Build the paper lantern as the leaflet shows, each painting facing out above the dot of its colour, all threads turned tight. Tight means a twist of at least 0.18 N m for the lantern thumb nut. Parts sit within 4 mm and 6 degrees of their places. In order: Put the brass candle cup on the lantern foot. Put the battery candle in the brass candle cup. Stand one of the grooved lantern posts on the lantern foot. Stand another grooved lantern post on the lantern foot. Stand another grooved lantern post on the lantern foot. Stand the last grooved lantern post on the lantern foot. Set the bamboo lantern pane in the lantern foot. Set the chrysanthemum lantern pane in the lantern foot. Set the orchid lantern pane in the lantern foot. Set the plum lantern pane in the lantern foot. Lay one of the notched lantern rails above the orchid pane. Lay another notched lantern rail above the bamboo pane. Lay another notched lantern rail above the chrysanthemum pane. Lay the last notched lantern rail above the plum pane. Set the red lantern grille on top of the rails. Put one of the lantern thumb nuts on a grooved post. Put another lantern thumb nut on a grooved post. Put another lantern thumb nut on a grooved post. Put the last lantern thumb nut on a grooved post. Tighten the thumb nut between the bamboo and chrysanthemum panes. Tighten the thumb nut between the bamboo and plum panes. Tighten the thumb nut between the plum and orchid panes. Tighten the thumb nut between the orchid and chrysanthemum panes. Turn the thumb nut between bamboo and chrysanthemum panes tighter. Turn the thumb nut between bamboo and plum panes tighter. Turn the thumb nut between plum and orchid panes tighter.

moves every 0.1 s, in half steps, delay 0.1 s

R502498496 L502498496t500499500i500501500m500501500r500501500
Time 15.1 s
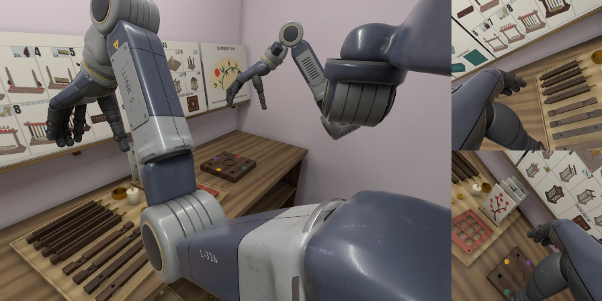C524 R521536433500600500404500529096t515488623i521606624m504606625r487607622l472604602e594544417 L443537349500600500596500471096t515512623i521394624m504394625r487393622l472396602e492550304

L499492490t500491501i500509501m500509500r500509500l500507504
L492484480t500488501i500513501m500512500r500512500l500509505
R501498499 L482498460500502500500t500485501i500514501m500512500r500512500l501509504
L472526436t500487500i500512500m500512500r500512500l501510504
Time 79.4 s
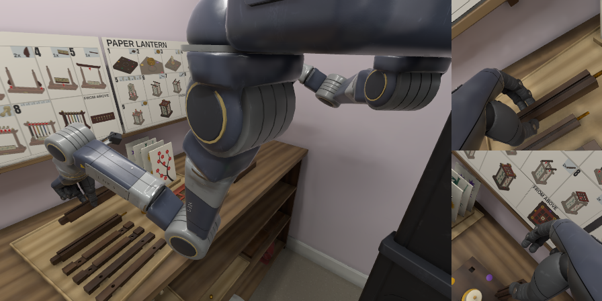C524 R503543479489599493405492531056t515512625i523583626m506582625r490540566l479539560e597526445 L414592377515598508582492444017t515469624i524437625m507437625r490458556l478458551e489579338

R493446439495468515500e496496501 L571450560517516471500
R493448439494468514500e493494501 L570450558517516471500
R494450437494470514500e490496501 L569452561517514471500
R494454437494470514500 L569454561517514471500
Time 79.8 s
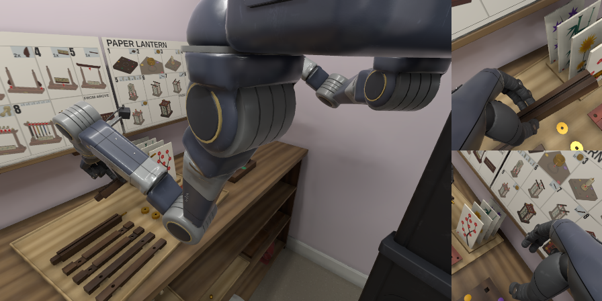C524 R501532466481597486402482508056t515512625i523583626m506582625r490540566l479539560e597525445 L430581391537591517573483433017t515469624i524437625m507437625r490457556l478458551e487576344

R494456440494470514500 L571458563517514471500
R494460446495472513500 L571460563517514471500
R495468456497478511500 L574464563518516470500
R497476467497484508500 L574468563518516470500
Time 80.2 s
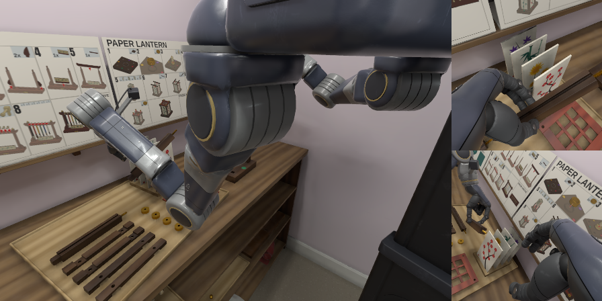C524 R499522453475594478405472487056t515512625i523583626m506582625r490540566l479539560e594525445 L446571405558579522561477424017t515469624i524437625m507437625r490457556l478458551e488573351

R499488482 L574470566517514471500
R502496493499498501500 L574470566517514471500
L575470564518514470500e530488527
L575472564520514471500
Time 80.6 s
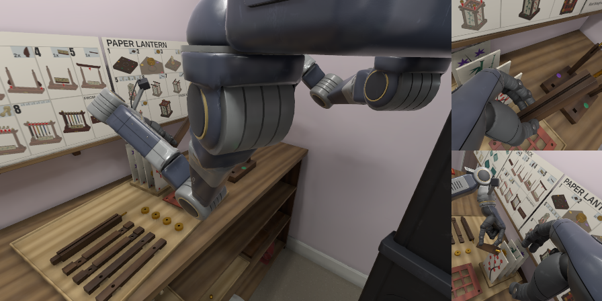C524 R498519449473593474407468481056t515512625i523583626m506582625r490540566l479539560e592526445 L463564420576561523546476414017t515469624i524437625m507437625r490457556l478458551e492571356

L574474563518514472500
L565474557517514474500
R500498497 L552480545514510479500
L537486531508506485500
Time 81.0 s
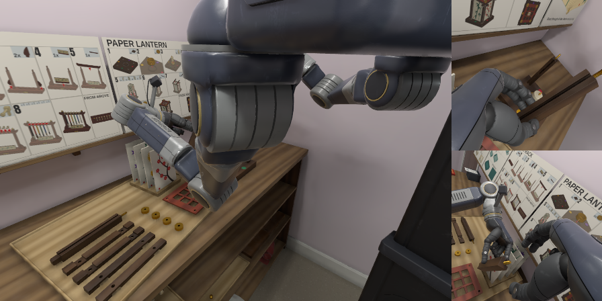C524 R499519449473593474407468481056t515512625i523583626m506582625r490540566l479539560e592526445 L479558434589540521531479407017t515469624i524437625m507437625r490457556l478458551e498569361

L519490515
L507496502503500497500
hold
L500500497
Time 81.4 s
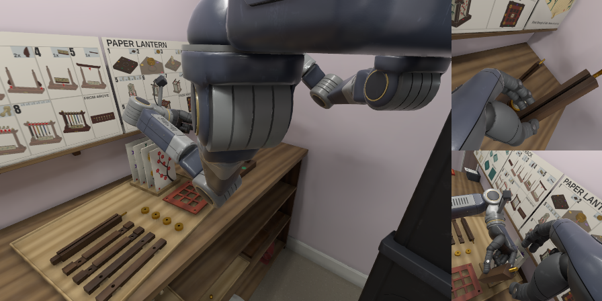C524 R499519449473593474407468481056t515512625i523583626m506582625r490540566l479539560e592526445 L485555438593532519526481405017t515469624i524437625m507437625r490457556l478458551e500568362

R500502497t500504500i500496500m500496500
R494516497497504500500t500505500m500495500
R489532494494506500500i500495500m500495500 L500498497
R486544488t500504500i500495500m500495500
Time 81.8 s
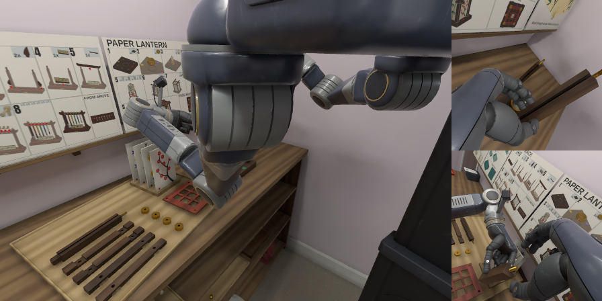C524 R498521449473592473407468483048t515515625i523579626m506578625r490540566l479539560e592529444 L485556438593532520527481405017t515469624i524437625m507437625r490457556l478458551e501568362

R485550484499502501500t500504500i500494500m500495500
R488544484t500504500i500494500m500495500e502526493
R491534487t500504500i500494500m500495500
R493524490t500505500i500494500m500495500
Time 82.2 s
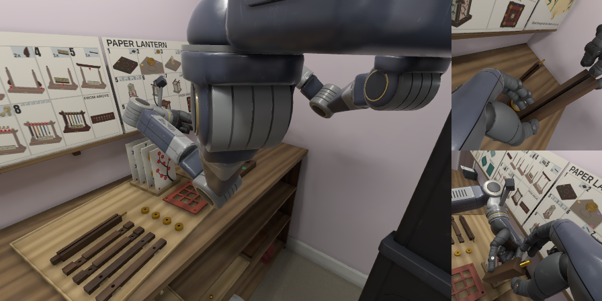C524 R495531446472592472407467485037t515520625i523572626m506572625r490540566l479539560e593535443 L485556438593532520527481405017t515469624i524437625m507437625r490457556l478458551e501568362

R495518491t500505500i500494500m500495500
R497508494t500505500i500494500m500495500
R499502496t500505500i500494500m500495500
Rt500505500i500494500m500495500
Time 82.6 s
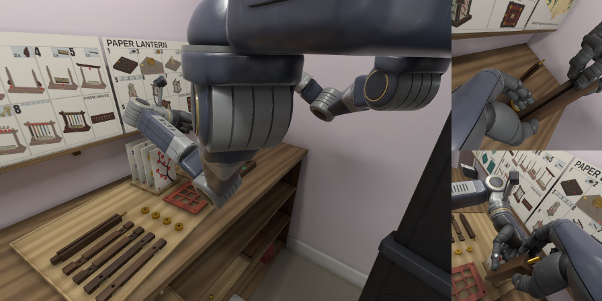C524 R494535445472592472407467485026t515525625i523565626m506566625r490540566l479539560e593537442 L485555438593532520527481405017t515469624i524437625m507437625r490457556l478458551e501568362

Rt499506500i500493500m500495500
Rt499501499i500498499m500495500
Rt500504499i500496499m500499500
Rt501511497i499494498m500498498r500500499l500501499 Lt501489497i499506498m500507497
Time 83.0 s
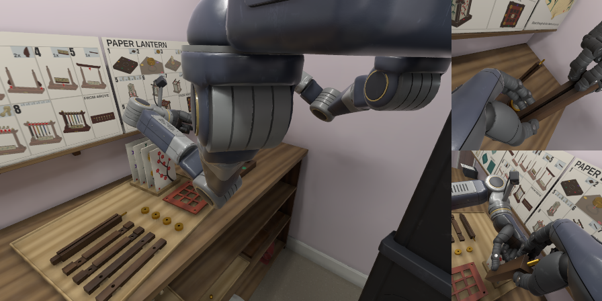C524 R494535445472592472407467485019t515526625i524561626m506561626r490540566l479539560e593537442 L485556438593532520527481405017t515469624i524437625m507437625r490457556l478458551e501568362

Rt502518495i499491497m500495497r500500497l501500497 Lt500496499i500502499m500502499
Rt502520494i498489496m499492496l501500497 Lt500501500i500499500m500499500
Rr500500497l501501497 Lt500502500i500498500m500498500
Rr500500497l501501497 Lt500503500i500497500m500497500
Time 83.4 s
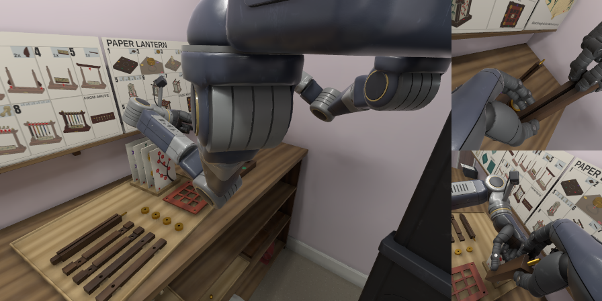C524 R494535445472592472407467485017t515529624i524560626m506561625r490540563l479539557e593537442 L485555438593532520527481405019t515471624i524436625m507436625r490457556l478458551e501568362

Rm500493497 Lt500504500i500496500m500496500
Rr500500497l500500498 Lt500505500i500494500m500494500r500502503l501502502
Lr500502506l500501503
Rr500501497l500500498 Lr500500505l501502506
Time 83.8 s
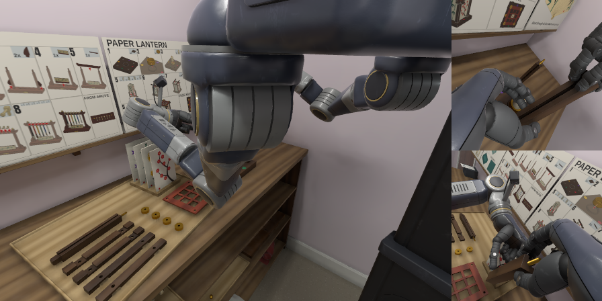C524 R494535445472592472407467485017t515529624i524560626m506561625r490540560l479540554e593537442 L485555438593532520527481405028t515475624i524431625m507432625r490458557l478459552e501568362

Lt500501500r500500503l500500504
Lr500500502l500500502
Rr500501498l500501499 Lr500500502l500500502
L496498496r500500502
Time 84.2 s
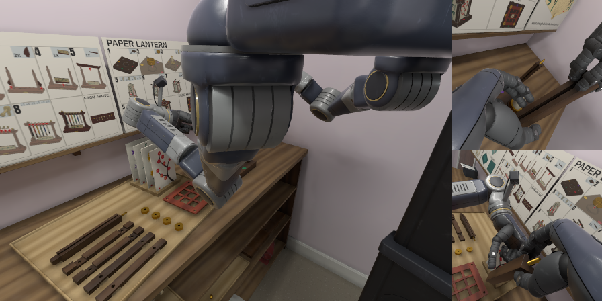C524 R494535445472592472407467485017t515529624i524560626m506561625r490541558l479540552e593537442 L485555438593532520527481405033t515477624i524429625m507429625r490459563l478460557e501568362

L476490492r500500502
R501498499501502499500r499502499l500501499 L453484484499500501500l501500501
R506496500502506496500 L434490466495496507500r500501501
R511496501503514494500 L423502448494490514500r500501501
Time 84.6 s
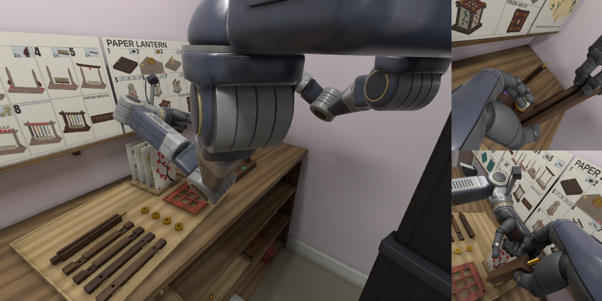C524 R494535445472592473406468486017t515529624i524560626m506561625r490543556l478541551e593537442 L477554436592533520527481406033t515477624i524429625m507429625r490459565l479460559e497566363

R520506501505524490500 L427514432491486519500l500501501
R527518505506530486500 L435524424488484522500r500500501
R528526507508532485500 L443528422488482525500
R528530507506532483500e534490502 L443530422488482525500
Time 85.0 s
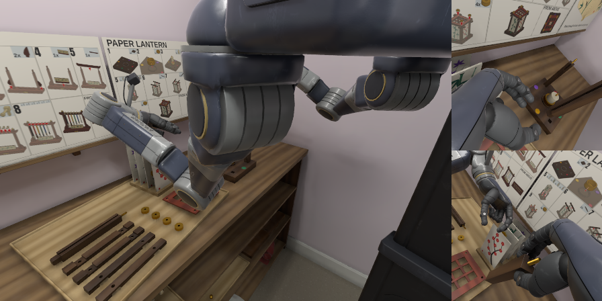C524 R498537447476595481403476502017t515529624i524560626m506561625r490543556l478542551e599536442 L461558422583548527541479411033t515477624i524429625m507429625r490460566l478461560e490568360

R527530508505532485500 L441532424488482525500
R527530508506532486500 L441532424488484525500
R527532508508532485500 L444534424486484523500e491514473
R527534508506532483500 L444538424486482523500e497514473
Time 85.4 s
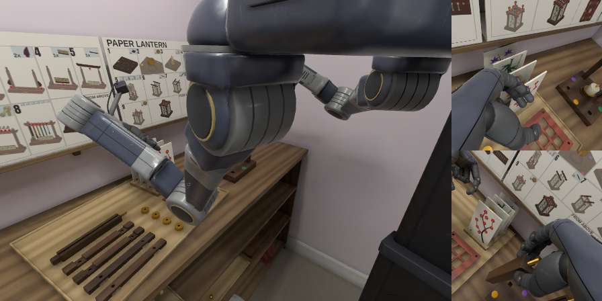C524 R504545449484598491404487526017t515529624i524560626m506561625r490543556l478542551e606535442 L448566405568566532556480420033t515477624i524429625m507429625r490460566l478461560e487572352

R527534508506532483500t503519494 L445540425488482525500
R527536508506532483500 L447542427488484525500
R527542508506530483500 L448546428486484523500
R522548507506528486500 L448548431488484522500
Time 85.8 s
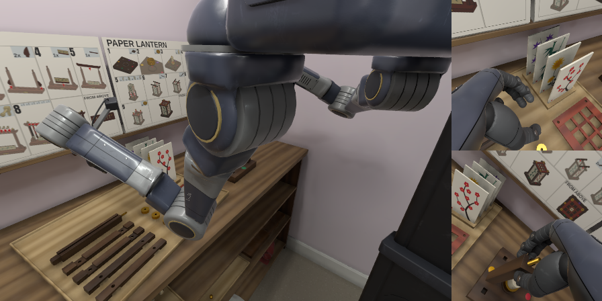C524 R510553452495600498412496548017t515529624i524560626m506561625r490543556l478542551e608534442 L435576389551580533570484430033t515477624i524429625m507429625r490460566l478461560e487576345

R514550503505518493500 L448548431489484524500
R506544500e507516493 L448548431488482525500
R501526499e503506497 L449548430486482523500
Re499502499 L451550431488484522500
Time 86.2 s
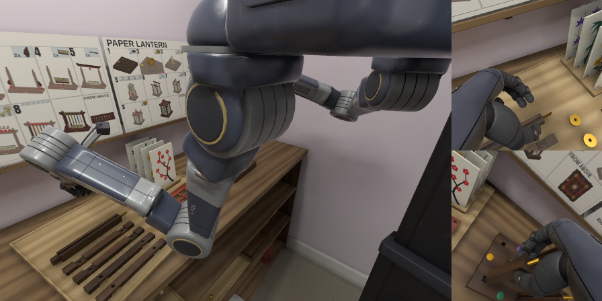C524 R513563453499600500418499557017t515529624i524560626m506561625r490543556l478542551e610537440 L422587374532590530580492441033t515477624i524429625m507429625r490460566l478461560e490580337

L453554437489484521500
L461558449492486518500
L479554468494492511500
L493544487
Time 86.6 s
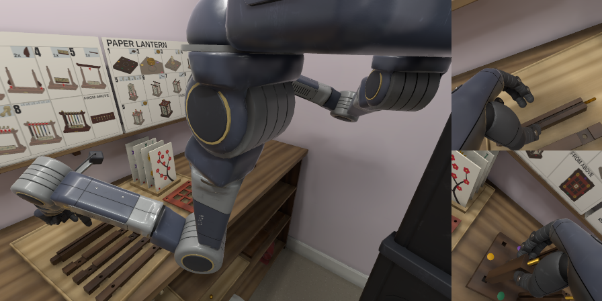C524 R513564453499600500418499557017t515529624i524560626m506561625r490543556l478542551e610538440 L412600362516595526587499450033t515477624i524429625m507429625r490460566l478461560e494582331

L500526497
hold
hold
hold
hold
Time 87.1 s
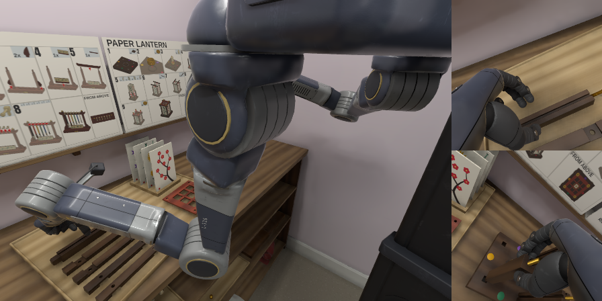C524 R513564453499600500418499557017t515529624i524560626m506561625r490543556l478542551e610538440 L411604361515596525587499451033t515477624i524429625m507429625r490460566l478461560e497583329

R503506500497504500500 L503512500501500501500i500499500
R503512503496508498500 L503524500t500496500i500501500m499502500r500500499l501500499
R501514501 L501530499501498501500t500499500m499501500r501500500l501500500
R500512500t504519495i498489496 L501530499t500496499i500502500m500503499r500500499l500500499
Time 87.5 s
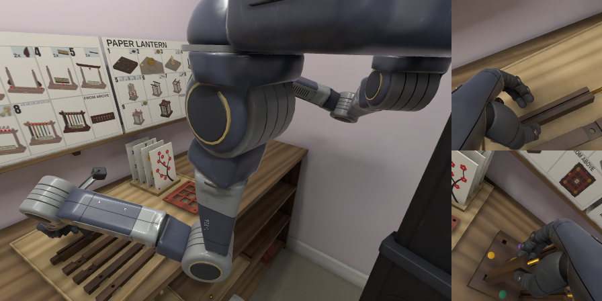C524 R513565454500600499420501560017t515529624i524560626m506561625r490543556l478542551e609538440 L411608361514596526587500451031t515475624i524429625m506430625r490460566l479461559e498584328

R500510497500502500500 L501526499t500501500m501500500r500500501l500499500
R501508499 L501518499
Lm500499501
R501500499
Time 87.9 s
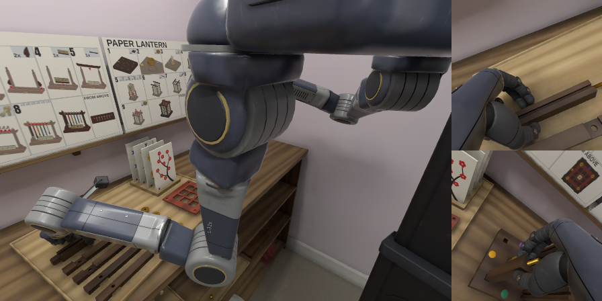C524 R513568454500600498420501560017t516529625i524560626m506561625r490543556l478542551e609540439 L411613362514595526587500451030t515475624i524430625m507430625r490460566l479461559e500584326

hold
L500500497
R501498499500498500500
R501494499499494501500
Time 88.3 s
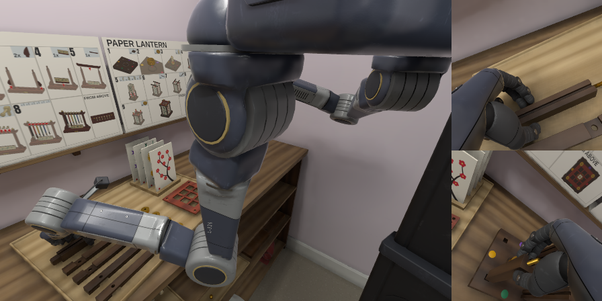C524 R513568453500600498420501560017t516529625i524560626m506561625r490543556l478542551e609540439 L411613361514595526587501451030t515476624i524430625m507430626r490460567l479460559e500584326

R501490499499492501500
R501496499t502518494i498488496
R503502497
hold
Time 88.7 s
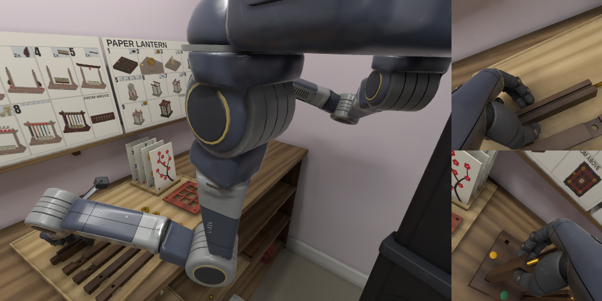C524 R513567453500600498418501557017t516529625i524560626m506561625r490543556l478542551e610540439 L411613361514595526587501451030t515476624i524430625m507430626r490460567l479460559e500584326

R501500499 L501498499
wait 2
R500500497
R499502499
R499504499
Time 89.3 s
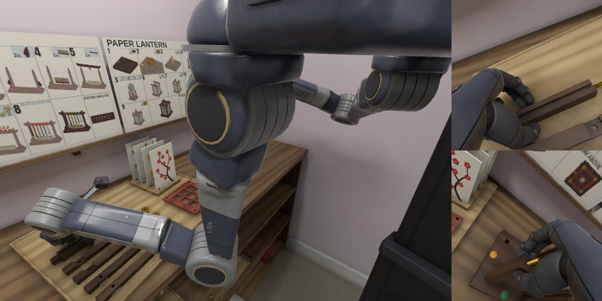C524 R513568453500600498418501557017t516529624i525560626m506561625r490543556l478542551e610540439 L411613361514595526587501451030t515476624i524430625m507430626r490460567l479460559e500584326

R501506499
R501512499
R501518499500502500500
R503518497
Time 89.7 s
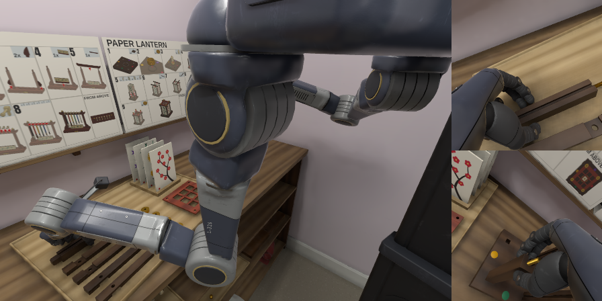C524 R513570453500600498418501557017t516529624i525560626m506561625r490543556l478542551e610541439 L411613361514595526587501451030t515476624i524430625m507430626r490460567l479460559e500584326

R503516497500502500500
R501510499
R501502499
hold
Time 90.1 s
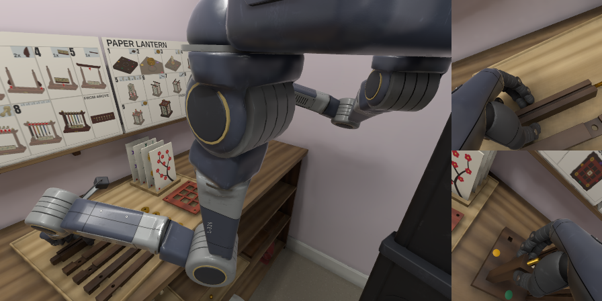C524 R513573453500600497419501558017t516529624i525560626m506561625r490543556l478542551e610543438 L411613361514595526587501451030t515476624i524430625m507430626r490460567l479460559e500584326

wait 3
Rt500509498i498494498m500497499 Lt500496500i500504500m500506499
Rt500501500i500499500m500499500
Rt500499500i500502500m500502500 Lt500496500i500504500m500506499
Rt501498500i500503500m500503500 Lt500497500i500504500m500505500
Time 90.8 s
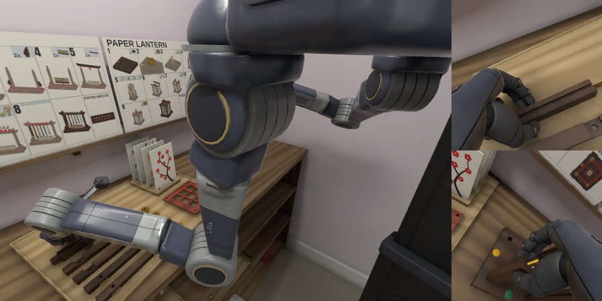C524 R513573453500600497419502558020t516527625i524561626m506562625r490543556l478542551e610543438 L411613361514595526587501451022t515472624i524434625m507436625r490460567l479460559e500584326

Rt501497500i500504500m500504500 Lt500497500i500504500
Rt500493499i500511499m500508500r500499502l500499501 Lt500501500i500504500m500499500
Rt499486499i500517499m500515500r501496504l501497503 Lt500499500i500499500m500501500
Rt499487500i500516500m500516501r500499505l500499504 Lt500493498i499502499m499504498r500500499l500500499
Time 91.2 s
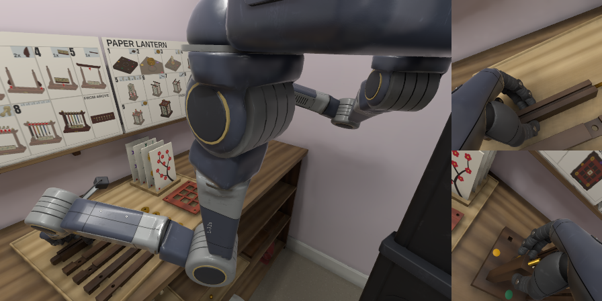C524 R513573453500600497419502558032t516522624i524569625m506569625r490542557l478541551e610543438 L411613361514595526587501451020t515472624i524437625m507437625r490460567l479460559e500584326

Rt499492500m500511500r500499503l501499503 Lt501486496i499505498m499507497r500500497l500500497
Rr500501505l500501504 Lt502483495i499508498m499509497
Ri499501500l501499504 Lr500500497l501500497
Rl501499504 Lt501485496m500508497r500500497
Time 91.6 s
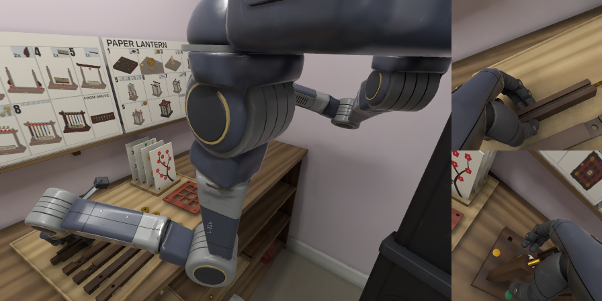C524 R513573453500600497419502558055t515512624i524582626m506582625r490541563l478540556e610543438 L411613361514595526587501451017t515470624i523437625m506438625r490460564l479460557e500584326

Rr500500502 Lr500500497l501499498
R501498499l500500501 Lr500500497l500500498
R501484499r500499501
R501460499r500499501e495476513 Lr500499497l500500498
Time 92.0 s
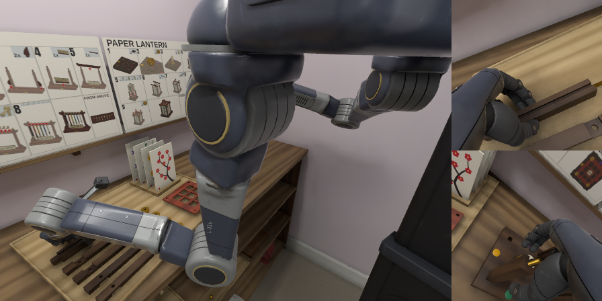C524 R513573453500600497419502558056t515511624i523582626m506582625r490541565l479539560e610543438 L411613361514595526587501451017t515470624i524438625m506438625r490460560l479460554e500584326

R500434494500496503500e496464517 L501484499
R501414489498490507500e499460517 L501458499
R501412480498480510500 L512436508502502496500r500499498l500499499
R503424473497472511500 L533424521508506488500
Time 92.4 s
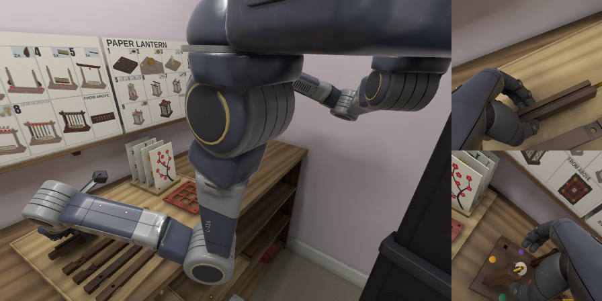C524 R513558452497600497416499554056t515511624i523582626m506582625r490540566l479539560e610536441 L412607362514595526587500451017t515470624i524438625m506438625r490459558l479460552e499584327

R500436470495468513500 L551426535512512481500
R500442470495468515500 L563438542515514475500r499499499l500499499
R500444470495468515500 L570446547515514472500
R501446469495468515500 L576450550517516471500
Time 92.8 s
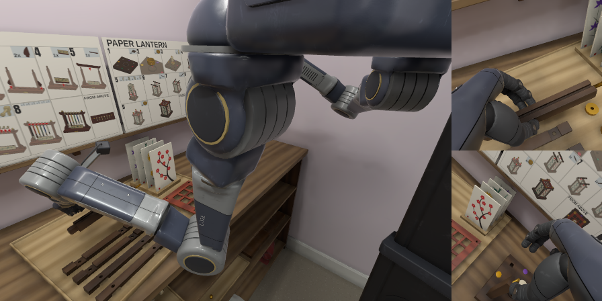C524 R512542445487599491405490530056t515511624i523582626m506582625r490540566l479539560e611534441 L426591371533588534582491443017t515470624i524438625m506438625r490458556l478458551e495583331

R500448470495468515500 L574452551517516471500
R500450470494468514500e493492504 L574452551517516471500
R499450469495468513500 L574452551517516471500
R499450469497468514500 L576454550518516470500
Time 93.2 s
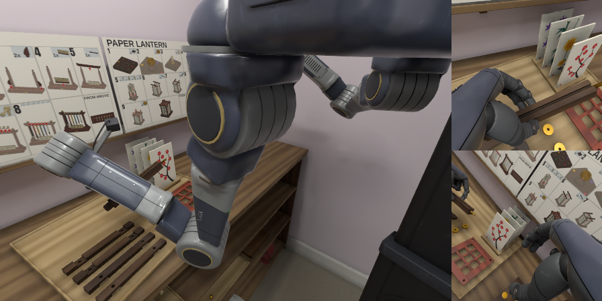C524 R511532439480597485402481509056t515511624i523582626m506582625r490540566l479539560e610534442 L441582381552576538573483433017t515470624i524438625m506438625r490458556l478458551e495582334

R500452470495468515500 L576456550518516470500e512496519
R500454470494470514500 L576460550518514470500
R500460476497476511500 L576464553518514470500
R499470482498482510500 L576468553517516471500
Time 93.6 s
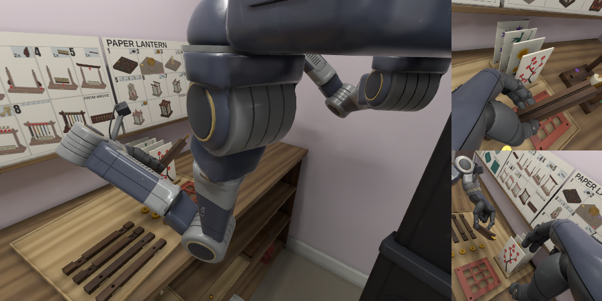C524 R511522432474594477405471488056t515511624i523582626m506582625r490540566l479539560e606533442 L458572393572557540560478423017t515470624i524438625m506438625r490458556l478458551e497582337

R501482486497488506500 L577470552518516472500
R500492492499494501500 L577472552518516472500
L576472553518514470500
L577472554518514470500
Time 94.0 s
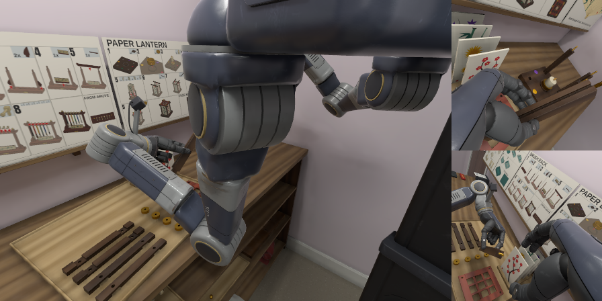C524 R511519430473593474407468481056t515511624i523582626m506582625r490540566l479539560e604532443 L478564406588532535543477413017t515470624i524438625m506438625r490458556l478458551e504583336

L577472552517514471500
L574474549515514472500
L562478541514512477500
L547484530511508482500
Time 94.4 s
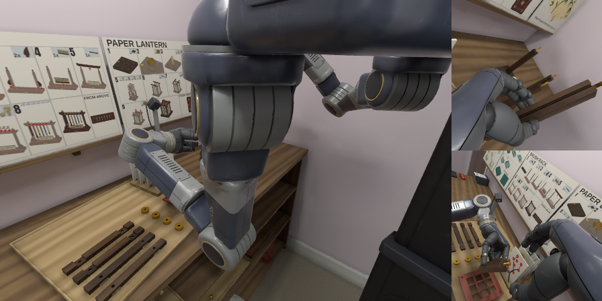C524 R511519430473593474407468481056t515511624i523582626m506582625r490540566l479539560e604532443 L494557417596509528529480406017t515470624i524438625m506438625r490458556l478458551e507583334

L529490520508504490500
L514494506504502496500
hold
hold
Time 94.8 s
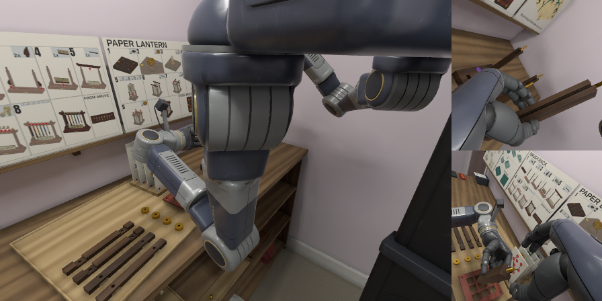C524 R511519430473593474407468481056t515511624i523582626m506582625r490540566l479539560e604532443 L498556419597504526526482405017t515470624i524438625m506438625r490458556l478458551e508583334

hold
hold
R500516492499504501500t500505500i500496499m500496500
R498534486497506503500m500495500
R492546483t500505500i500495500
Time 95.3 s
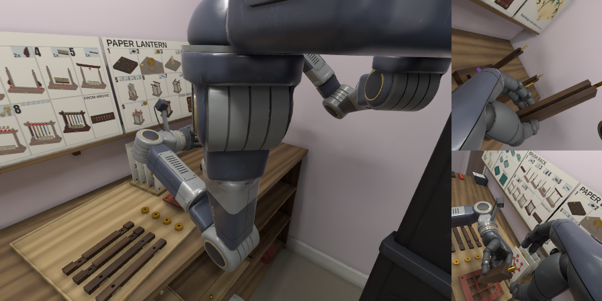C524 R511521430472592473407467483052t515514624i523580625m506580625r490540566l479539560e604534442 L498556419597504526526482405017t515470624i524438625m506438625r490458556l478458551e508583334

R488550484t500504500i500496500m500495500e506532486
R486544485t500504500i500496500m500495500
R488534487i500495500
R492526488t500504500m500496500
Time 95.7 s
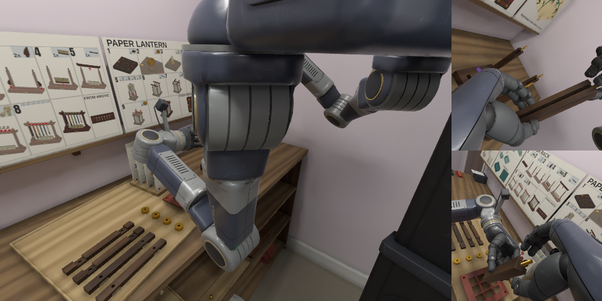C524 R508531427471592473407466484041t515519624i523575625m506574625r490540566l479539560e605541439 L498556419597504526526482405017t515470624i524438625m506438625r490458556l478458551e508583334

R495518491i500496500m500496500
Rt500504500i500496500m500496500
Rt500504500i500496500m500496500
Rt500504500i500496500m500496500
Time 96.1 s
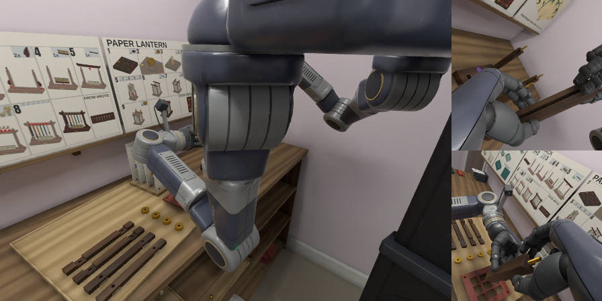C524 R507535426471592473407466484032t515523624i523569625m506569625r490540566l479539560e605544438 L498556419597504526526482405017t515470624i524438625m506438625r490458556l478458551e508583334

Rt500504500i500496500m500496500
Rt500504500i500496500m500496500
Rt500504500i500496500m500496500
Rt500504500i500496500m500496500
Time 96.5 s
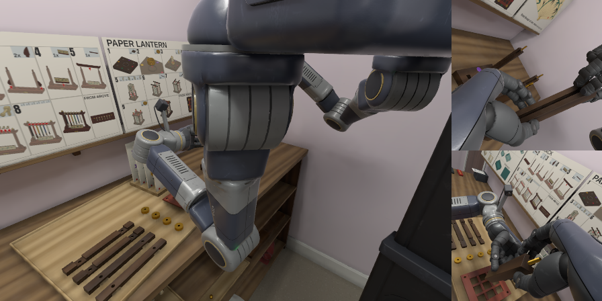C524 R507534426471592473407466484022t515527624i523564625m506564625r490540566l479539560e605544438 L498556419597504526526482405017t515470624i524438625m506438625r490458556l478458551e508583334

Rt500501500i500496500m500495500
R500500497i501500500m500499500
Rt500508498i500498499m500498499r500500499l500500499
Rt501516495i499495498m500496497r500500497l501500497
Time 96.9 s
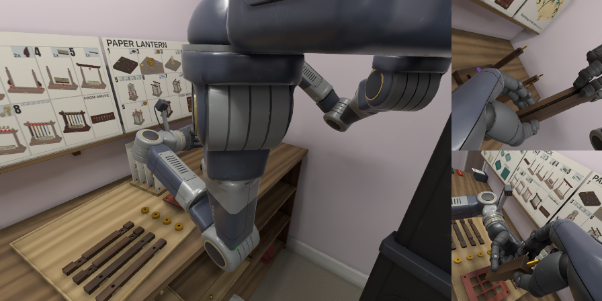C524 R507534426471592473407466484019t515528624i524562625m506562626r490540566l479539559e605544438 L498556419597504526526482405017t515470624i524438625m506438625r490458556l478458551e508583334

Rt502518495i498493498m499493497
Rr500500497l501501497
Ri499491498m499491497r500500497l501500497
Ri499491497r500500497l500500498 Lt500489497i499506498m500506498
Rr500500497l500500498 Lt500496499i500502499m500502499
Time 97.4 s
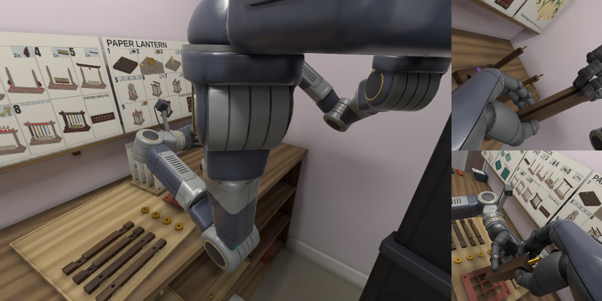C524 R507535426471592473407466484017t515531624i523563625m506563625r490540562l479539555e605544438 L498556419597504526526482405017t515470624i524438625m506438625r490458556l478458551e508583334

L499498499t500501500i500499500m500499500
Rr500501497l500501498 Lt500502500i500498500m500498500
Lt500503500i500497500m500497500
Lt500504500i500496500m500496500
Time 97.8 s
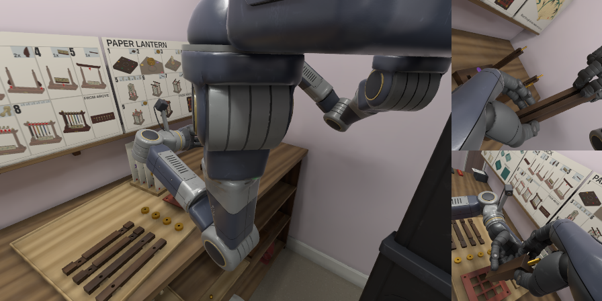C524 R507535426471592473407466484017t515530624i523562625m506562625r490541558l479540553e605544438 L498556420597504526526482405021t515472624i524436625m506436625r490458556l478458551e508583334

Rt501516495r499501499l500501499 Lt500505500i500494500m500493500r500500503l501502502
Li500495500r500501504l500501503
Lr500502507l501502506
Rr500501499l500501499 Lr500500504l500501504
